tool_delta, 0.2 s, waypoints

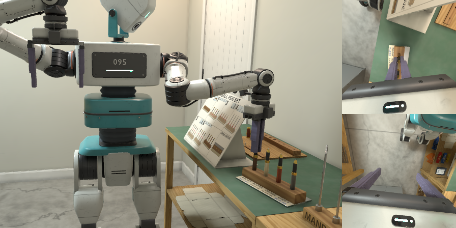R -347 135 1040, 0 100 0, 98 0 20, 128. L 321 366 1164, 0 100 0, 75 0 66, 11. Base. Camera 486, 1 21 98, 100 -3 0

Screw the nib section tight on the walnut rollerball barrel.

R500500500 L500500503500500552489 B500500500
